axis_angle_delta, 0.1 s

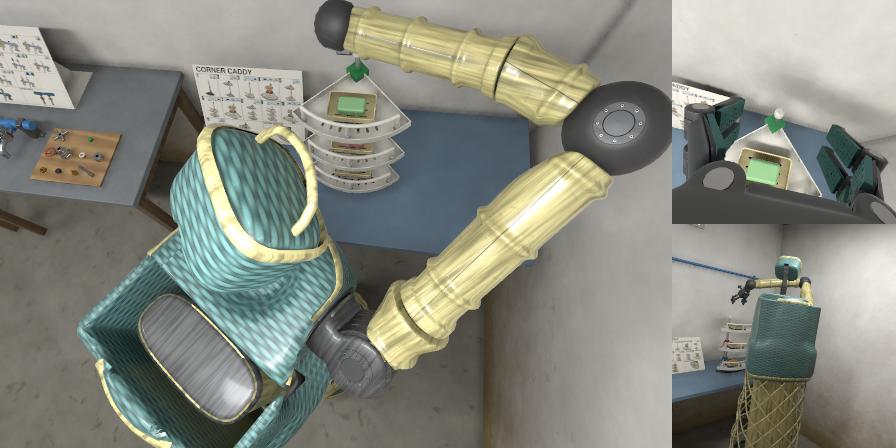R 609 269 629, 60 37 -71, 54 -84 1, 100. Base. Camera 52 -221 1297, 22 27 -94, 66 -75 -6

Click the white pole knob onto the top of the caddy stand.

position: -0.1 -0.1 0.3; rotation: -0.50 0.69 -0.52 0.1
